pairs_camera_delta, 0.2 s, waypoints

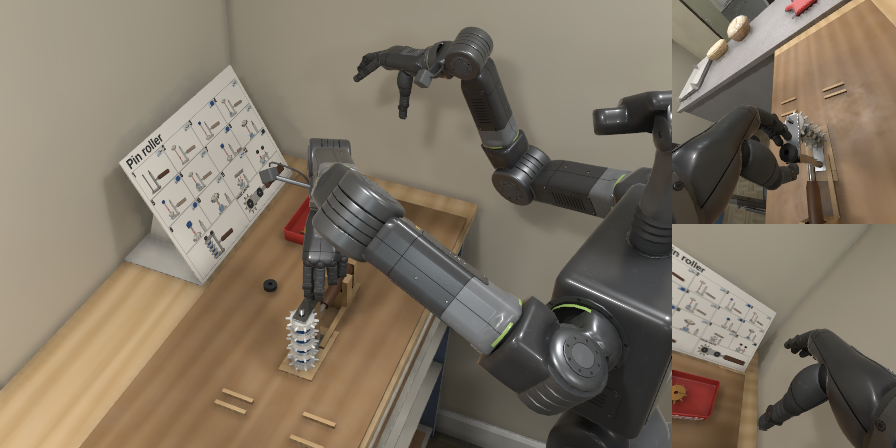R 89 -255 1509, -31 55 78, -72 -67 19, 96, tips 15 -12 123, 21 106 124, 4 106 125, -13 107 122, -28 104 102. L -36 105 1343, -2 77 64, 5 -64 77, 34, tips 15 -22 124, 24 -71 126, 6 -70 125, -10 -40 66, -22 -39 59. Base. Camera 1100, 1 -77 -64

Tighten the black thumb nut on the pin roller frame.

R: position x=+0 y=+0 z=+0 rotation rx=+0.1 ry=+0.0 rz=+0.0 thumb thumb_x=+0 thumb_y=+0 thumb_z=+0 index index_x=+0 index_y=+0 index_z=+0 ring ring_x=+0 ring_y=+0 ring_z=+0 | L: position x=+0 y=+0 z=+0 rotation rx=+0.0 ry=+0.3 rz=+0.1 grip=-1 thumb thumb_x=+0 thumb_y=-3 thumb_z=+0 index index_x=+0 index_y=+3 index_z=+0 middle middle_x=+0 middle_y=+2 middle_z=+0 ring ring_x=+0 ring_y=+0 ring_z=+0 little little_x=+1 little_y=+0 little_z=+0 | base forward=+0 left=+0 turn_left=+0.0
